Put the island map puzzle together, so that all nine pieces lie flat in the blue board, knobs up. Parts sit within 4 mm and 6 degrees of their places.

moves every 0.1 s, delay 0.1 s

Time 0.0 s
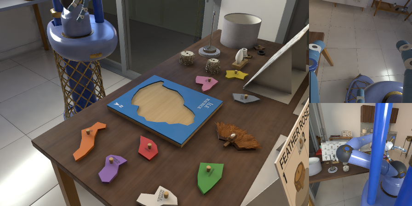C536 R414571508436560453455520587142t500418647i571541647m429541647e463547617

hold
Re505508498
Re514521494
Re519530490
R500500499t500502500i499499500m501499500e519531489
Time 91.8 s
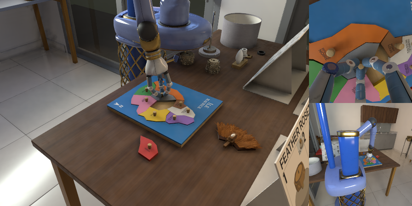C536 R508643463521597485495485401008t500489646i511506646m489506646e484508504

Rt500510495i489494494m513492492
Rt500511494i487493493m514491491
hold
R500500501m514490491
hold
R500500501t500509495i489494494m512492492
R500500501t500506498i493496497m508495496
Rt500502499i498499499m503498499
R500499501t500499500i501500500m499500500
Rt500499500i501500500
R500499500t500498499i501500499m499500499
Rt500497499i502501499m498501499
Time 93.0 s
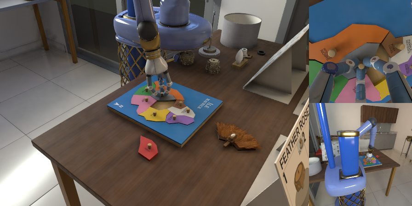C536 R508642464521597485495485401011t500489646i512507647m488508647e484507505

Rt500494500i505503500m495502500
Rt500494501
Rt500495501i503502500
R500499500i501501500
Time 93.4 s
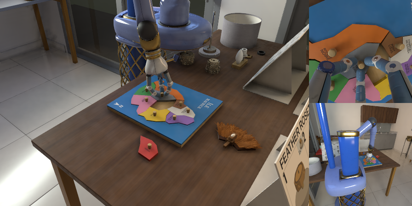C536 R508642464521597485495486401020t500483646i516509646m484509646e484507505

R500494500
R500488499
R499481494
R498479487500502499500
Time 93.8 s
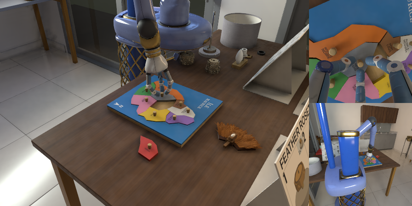C536 R508640464521597485496486401023t500481646i517510646m483510647e484505506

R495484471499504498500
R493492457499506497500e492512493
R492497449499507497500
R491499449498507497500
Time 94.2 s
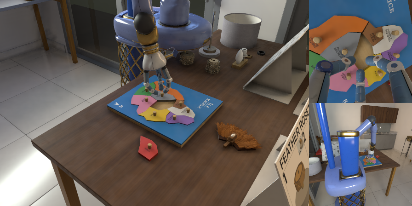C536 R506633452522596483490485402024t500481646i517510646m483510647e484505507

R491499449497507497500
R491500450497508497500
R492500450497508497500
R491500449497507498500
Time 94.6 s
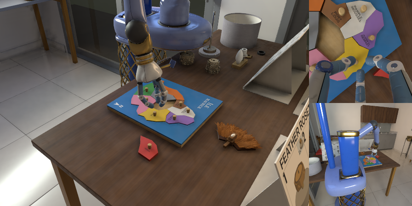C536 R502633430525595479479484404024t500481646i517510646m483510647e482515499

R491501449497507498500
R491503450497507498500
R492508452497507498500
R493514458497507498500
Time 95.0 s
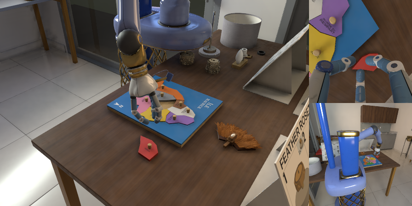C536 R498633408526593474468482407024t500481646i517510646m483510647e484527491

R495516473
R498514488498502500500
R499508497
hold
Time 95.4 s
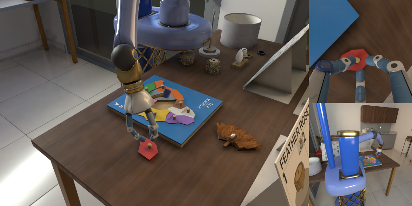C536 R496639396526592470462481409024t500481646i517510646m483510647e486540484

hold
hold
R501504500
R501508500
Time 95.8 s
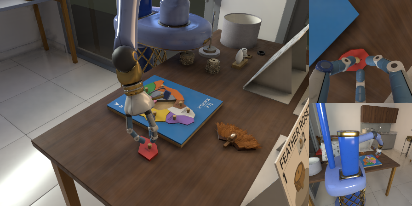C536 R496640396525592469462480410024t500481646i517510646m483510647e486540484

R501512500
R501512500t500503500i498499500m503498500
R500510500t500505500i496498500m505497500
R500508500
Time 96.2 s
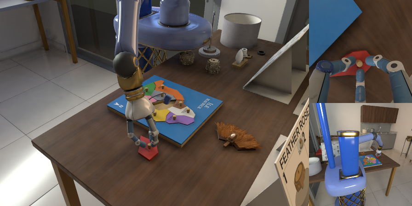C536 R496645396525592470462480410022t500482647i516510646m484509647e486543483

R500505500t500505500i496497500m505497500
R500503500t500505500i496497500m505497500
Rt500505500i496497500m505497500
Rt500501500i499500500m501499500
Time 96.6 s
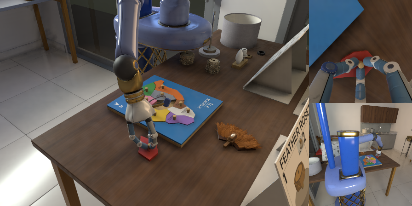C536 R496647396525592469462480410011t500488647i513507647m489507647e486545483

R501502500t500504497i493496496m506496496
Rt500508495i488493492m512493492
R501498500t500512494i484491490m515491490
R500493500
R500483500t500509496i487493493m512493493
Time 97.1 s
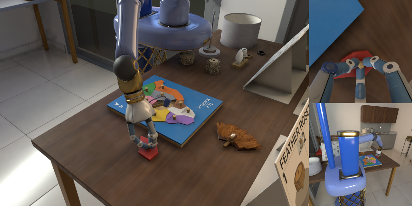C536 R496647396525592469462480410008t500489646i512506646m490506646e486545483

R500476500t500507496i490495494m510494494
R500474500i490495495
R500476500
R500485500
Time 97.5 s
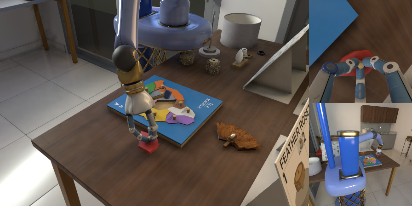C536 R496638396525592469462480410008t500489646i512506646m490506646e487539485

R500495500500500500500
R500499500
hold
R501499501500501500500
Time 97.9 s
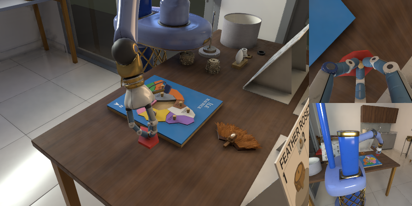C536 R496634395525592469462480410008t500489646i512506646m490505646e487536485

R502496505500504500500
R503493511501509500500e501480507
R506494521501516501500e507468510
R508498529502522501500m511494494
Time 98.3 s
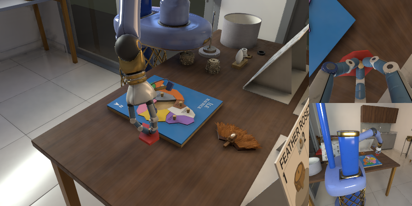C536 R497632399522592467453480414008t500489646i512506646m490505646e487532487

R509499533502526501500t500509496i488493494m513494493
R509500534503527501500t500510495i487493493m514493492
R509500534503526501500t500511495i486492492m515492491
R509500533503526501500m514492491
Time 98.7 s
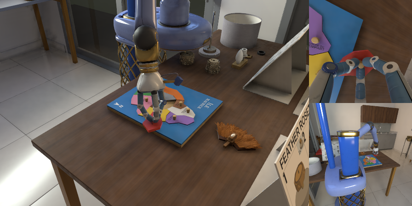C536 R500632413508593464425481437008t500489646i512506646m490506646e497516491

R508500532503527501500
R509500533503527501500
R510500533503527501500
R509500532503526501500
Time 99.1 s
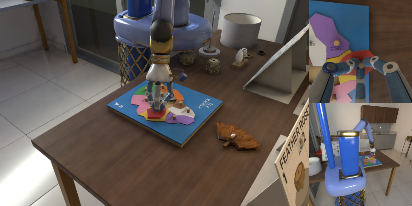C536 R503632427493594466406482470008t500489646i512506646m490506646e515506493

R509500532503526500500
R509501532503527500500
R509506531503526500500
R508511527503523500500
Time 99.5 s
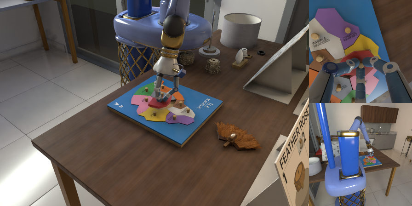C536 R507632441482595474402483508008t500489646i512506646m490506646e533503496

R505514518502514500500
R503513507502506500500
R501508501t500509495i488494493m512493493
R500503500t500507497i490495495m509494495
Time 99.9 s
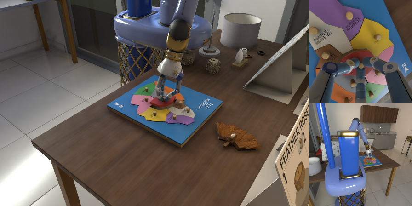C536 R508637448478595480405483526008t500489646i512506646m490506646e542506495

hold
Rt500507496
hold
R501502500501501499500
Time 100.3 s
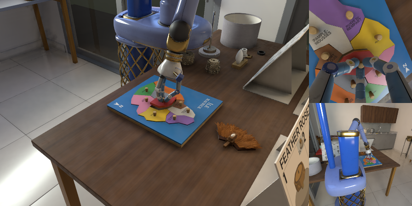C536 R508638448478595480405483525008t500489646i511507646m490505646e543507494

R501504500503501498500
R500504500
R500503500
R500503500
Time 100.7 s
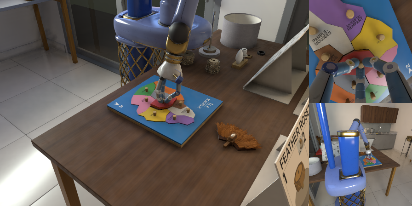C536 R508639448479596483405484526008t500489646i511507646m490505646e542508493

R500504500
R500504500
R500504500
R500505500
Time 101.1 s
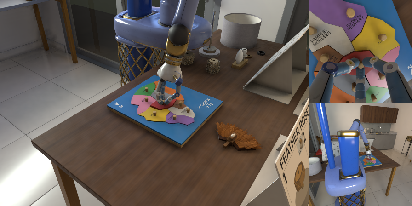C536 R508641448479596483405484526008t500489646i511507646m490505646e542509492

R500505500500501500500
hold
Ri490494494m511495493
Rt500509496i488493494m512494493
Rt500510495i487492492m514493492
Rt500508496i489494494m511494494
Rt500502499i496498498m504498498
R499500500t500499500i501500500m499500500
Rt500498500i501501500m499501500
R499499500t500498500i502501500m498501500
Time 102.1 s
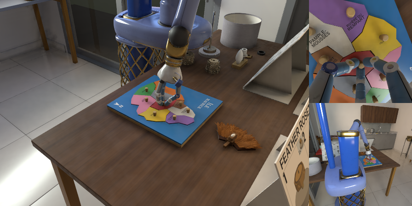C536 R508642448479596483405484527009t500488646i512507646m490506646e541510491

R500499500t500498500i502501500m498501500
R500498500t500495500i504502500m495503500
R500493500t500495500m495503500
R500488500t500495500
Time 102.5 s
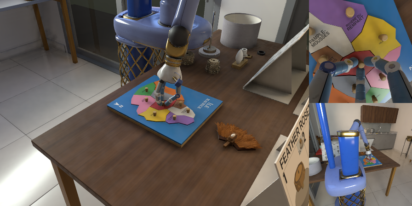C536 R508642448479596483405484527015t500485646i515508646m487507646e542510492

R500482500
R500477500
R500473500500499500500
R500470500t500496500i503502500m497502500
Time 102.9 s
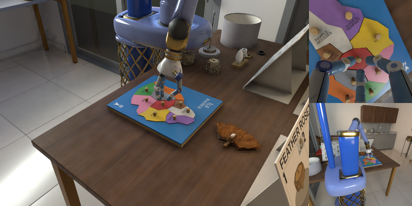C536 R508635448479596483405484527023t500480646i517510646m483510646e543505496

R500467501499498501500t500491500i508505500m492505500
R501464502499496501500t500490500i509505500m491505500
R501462503497491502500
R500464505495485503500
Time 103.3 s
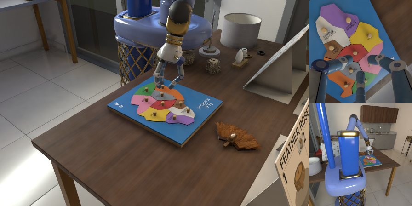C536 R508620448480596481404484523037t500473646i523513646m478513646e544497505

R500477506493481504500
R499491506493480504500
R499498505494482503500
R500499505495486501500
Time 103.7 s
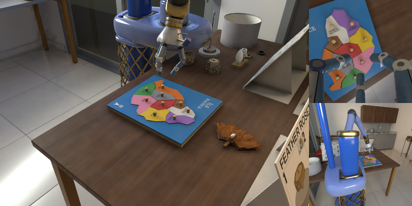C536 R509610450482593467402480500044t500470646i526515646m474515646e538487517

R500500503497492500500
hold
hold
R500499500
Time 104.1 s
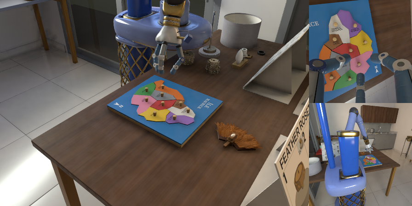C536 R509610451485591460403479488044t500470646i526515646m474515646e531485519

hold
hold
hold
hold
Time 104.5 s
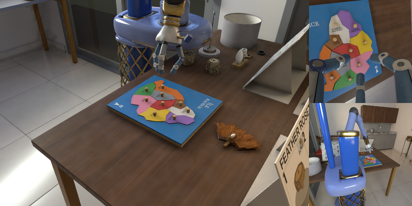C536 R509610451486591460403479488044t500470646i526515646m474515646e531485519

hold
hold
hold
hold
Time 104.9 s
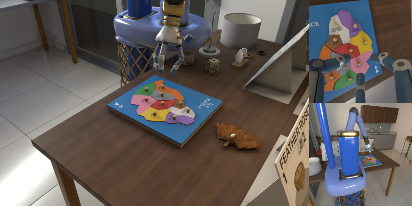C536 R509610451486591460403479488044t500470646i526515646m474515646e530485519

hold
hold
hold
hold
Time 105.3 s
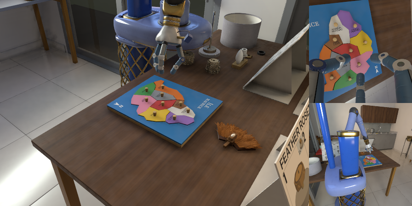C536 R509610451486591460403479488044t500470646i526515646m474515646e530485519

done
